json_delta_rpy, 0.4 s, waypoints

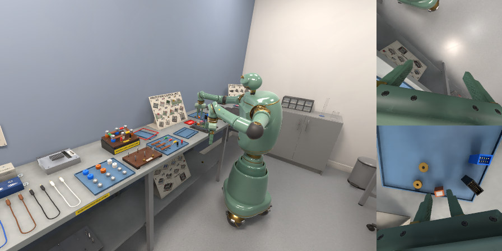R 510 -409 51, 0 -1 -100, -99 12 0, 32. L 433 331 123, 1 0 -100, -1 100 0, 110. Base. Camera 535 1407 627, 4 -93 -37, -100 -7 7

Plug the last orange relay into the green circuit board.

{"right": {"position": {"x": 0.1, "y": 1.5, "z": -23.1}, "rotation": {"roll": 0.7, "pitch": -0.1, "yaw": -0.8}}, "left": {"position": {"x": 0.0, "y": 0.0, "z": -0.1}}, "base": {"forward": -0.1, "left": -0.1, "turn_left": 0.0}}
